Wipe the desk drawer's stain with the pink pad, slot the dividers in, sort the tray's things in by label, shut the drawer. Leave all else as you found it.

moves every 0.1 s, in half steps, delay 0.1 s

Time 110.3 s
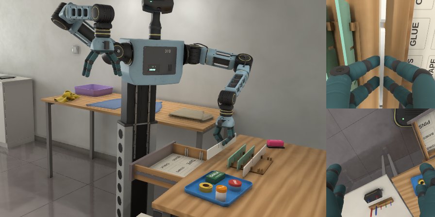C513 R444539575500600500585500552112t519434631i519566631m481566631r481434631e392486632 L577626642499600498413501550000t519509629i519493628m481493629r481509630e609535703

L361532558497500503500
L361532558
L361532558
L360532560497500503500
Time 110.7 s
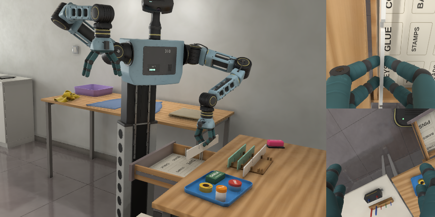C513 R444539575500600500585500552112t519434631i519566631m481566631r481434631e392486632 L556631650499600497413501550000t519509629i519493628m481493629r481509630e607539698

L361532558
L361532558
L366530556497498503500
L382526549
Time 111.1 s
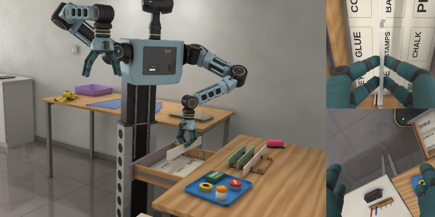C513 R444539575500600500585500552112t519434631i519566631m481566631r481434631e392486632 L534637659498600496413501550000t519509629i519493628m481493629r481509630e600549690

L405520540t500493497r500482490
L440512528
L469506515
hold
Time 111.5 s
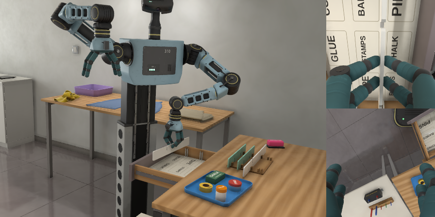C513 R443539575500600500585500552112t519434631i519566631m481566631r481434631e392486632 L520640665498600495413501549000t519509629i519493628m481493629r481509629e591559684

hold
hold
hold
L500508500502500507500
L501516498505498512500
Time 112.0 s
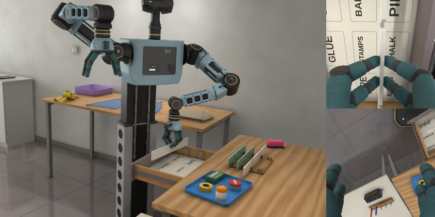C513 R444539575500600500585500552112t519434631i519566631m481566631r481434631e392486632 L519640665497600495413500549000t519509629i519493628m481493629r481509629e591560684

L503526497505498512500
L503530500
L503532505
L505532510
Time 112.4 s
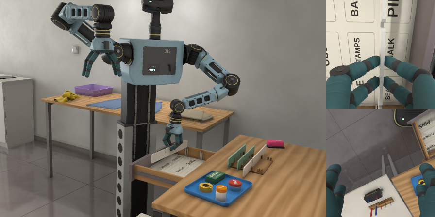C513 R444539575500600500585500552112t519434631i519566631m481566631r481434631e392486632 L519645665492600498413494548000t519509629i519493628m481493629r481509629e591561685

L504530508
L502532504501500498500
L500538500505500497500
L497544497507500495500
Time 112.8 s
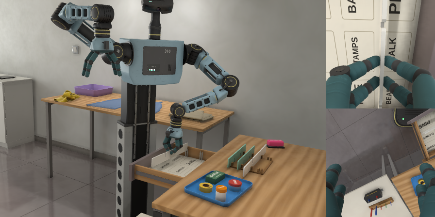C513 R444539575500600500585500552112t519434631i519566631m481566631r481434631e392486632 L519650665492600499413494548000t519509629i519493628m481493629r481509629e590563686

L497548497507500495500
L498550499505500497500
L498548499
L500542500
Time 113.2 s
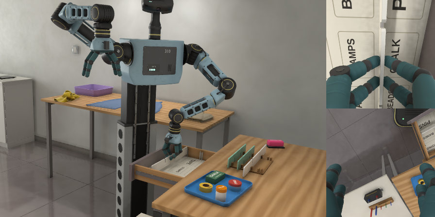C513 R444539575500600500585500552112t519434631i519566631m481566631r481434631e392486632 L519657665494600502413494548000t519509629i519493628m481493629r481509629e587566685

L499528502
hold
hold
hold
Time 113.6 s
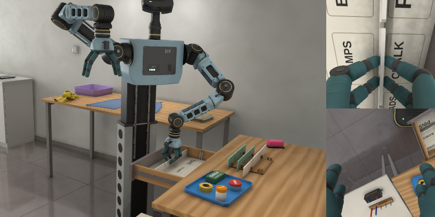C513 R444539575500600500585500552112t519434631i519566631m481566631r481434631e392486632 L519661665495600503412494548000t519509629i519493628m481493629r481508629e584568685

L500502503
hold
Lt500495498i500510495m500513494r500486493
Lt500498499i500504498m500504498r500495498
Lt500501500i500499500m500499500r500501500
Lt500502500i500498500m500498500r500502500
Lt500502500r500502500
hold
L502496501t500499500
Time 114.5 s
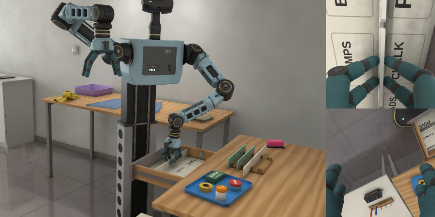C513 R444539575500600500585500552112t519434631i519566631m481566631r481434631e392486632 L519662665494600503412494548005t519512629i519491629m481490629r481511629e584568685

L502472501t500499500
L507448498
L533430489
L563426478
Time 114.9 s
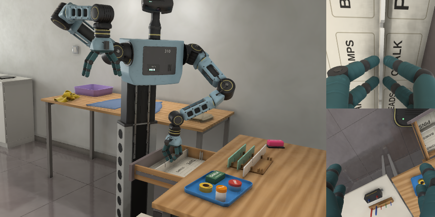C513 R444539575500600500585500552112t519434631i519566631m481566631r481434631e392486632 L519657664494600502413494548004t519511629i519491629m481490629r481511629e586567684

L597432467500502497500t500502501i500497501m500497501r500502501e567424517
L617442458t500503501i500495502m500495501r500504501e567420526
L628450454t500504501i500495502e562422535
L632454452t500503501i500496502m500496501r500503501e557426541
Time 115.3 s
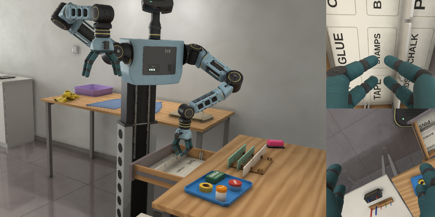C513 R444539575500600500585500552112t519434631i519566631m481566631r481434631e392486632 L536646658495600502413495549010t519514630i519487630m481487630r481514630e598553688

L634454451498500499500t500502501i500497501
L634454451
L634454451497502497500r500501500
L634456451
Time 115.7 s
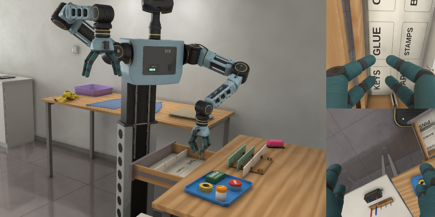C513 R444539575500600500585500552112t519434631i519566631m481566631r481434631e392486632 L554640651495600502413495549015t519516631i519485631m481485631r481515631e604545694

L635456452498502496500
L634456451
L635456452
L634460451500500497500
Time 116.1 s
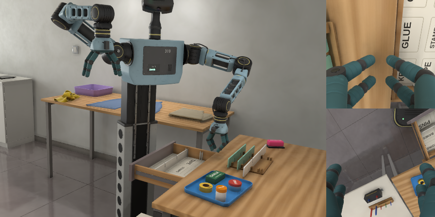C513 R444539575500600500585500552112t519434631i519566631m481566631r481434631e392486632 L576633643497600501413497550015t519516631i519484631m481485631r481516631e608538700

L636466451
L636474451498500496500
L636484451
L632492452498502496500
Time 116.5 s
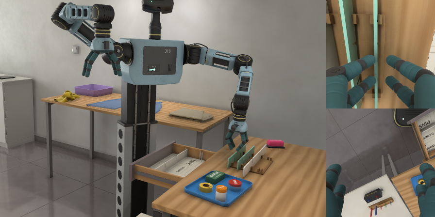C513 R444539575500600500585500552112t519434631i519566631m481566631r481434631e392486632 L597628635498600501413497550015t519516631i519484631m481485631r481516631e608536701

L614496458
L594498467
L559498480
hold
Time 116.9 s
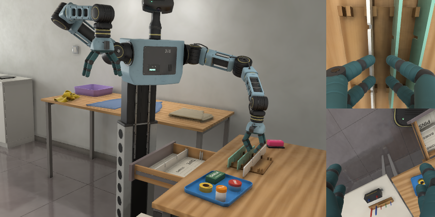C513 R444539575500600500585500552112t519434631i519566631m481566631r481434631e392486632 L616627627498600501414498551015t519516631i519484631m481485631r481516631e606538695

hold
L502500501498500499500
hold
hold
L500500503
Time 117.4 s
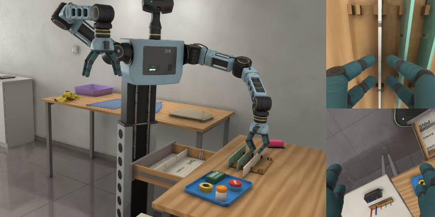C513 R444539575500600500585500552112t519434631i519566631m481566631r481434631e392486632 L617627627499600500414499551015t519516631i519484631m481485631r481516631e606538695

hold
L500510503
L500526500498500499500
L500540500
L500548500
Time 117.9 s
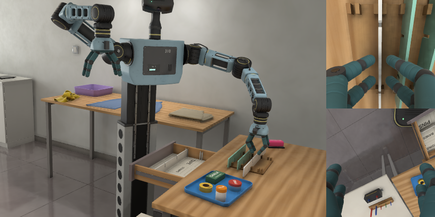C513 R444539575500600500585500552112t519434631i519566631m481566631r481434631e392486632 L617630627499600500414499551015t519516631i519484631m481485631r481516631e606539694

L499542502
hold
hold
L500502503
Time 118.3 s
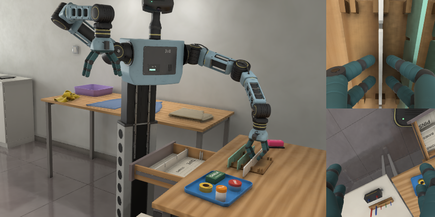C513 R444539575500600500585500552112t519434631i519566631m481566631r481434631e392486632 L617636627499600500414500551015t519516631i519484631m481485631r481516631e604542692

L500500503
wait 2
Lt500496500i500505500m500504500r500496500
hold
Lt500496500i500505500r500496500
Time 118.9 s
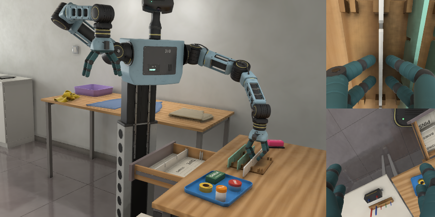C513 R444539575500600500585500552112t519434631i519566631m481566631r481434631e392486632 L617636627500600500414500551011t519514631i519486631m481486631r481514631e604543692

Lt500496500i500505500m500504500r500496500
Lt500496500i500505500m500504500r500496500
Lt500496500i500505500r500496500
Lt500501500i500500499m500504500r500496500
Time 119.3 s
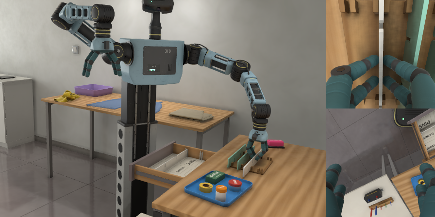C513 R444539575500600500585500552112t519434631i519566631m481566631r481434631e392486632 L617636627500600499414500551003t519510631i519491631m481491631r481509631e604543692

Lt500497499i500505498m500504499r500496499
Lt500491496i500514493m500512494r500488494
Lt500486493i500521489m500519490r500481489
L500488503t500486493i500522488m500520489r500479488
L499464502
L492440504m500520489e515462510
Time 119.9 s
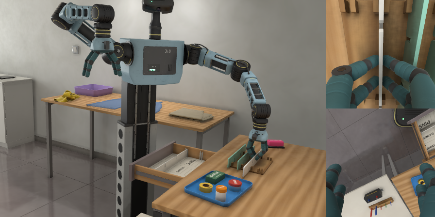C513 R444539575500600500585500552112t519434631i519566631m481566631r481434631e392486632 L617635627500600500414500551000t519508630i519492631m481492630r481508630e604542692

L479424509
L452426520
L419442531
L393464540499500502500
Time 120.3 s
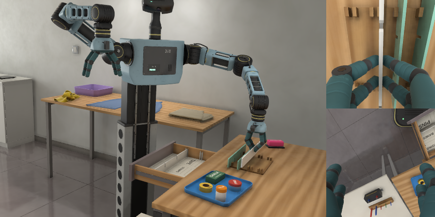C513 R444539575500600500585500552112t519434631i519566631m481566631r481434631e392486632 L613625628500600499414500551000t519508630i519492631m481492630r481508630e607536696

L376484547
L369502549497498503500
L366518549
L368530548
